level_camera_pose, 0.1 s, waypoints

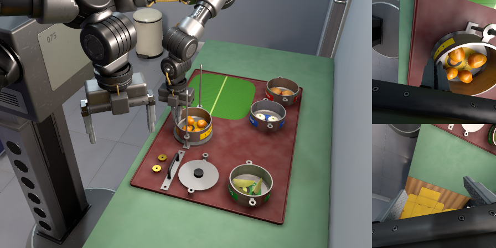R -128 506 577, 0 100 0, 96 0 29, 110. L -26 807 992, 0 100 -1, 95 -1 -31, 3. Base. Camera 867, 0 64 77, 100 -1 0
R468626394500600500596500529110 L494702498500600499595499469003 B500500500

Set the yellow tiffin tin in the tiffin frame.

R468627394 L493702498499600500595501470019
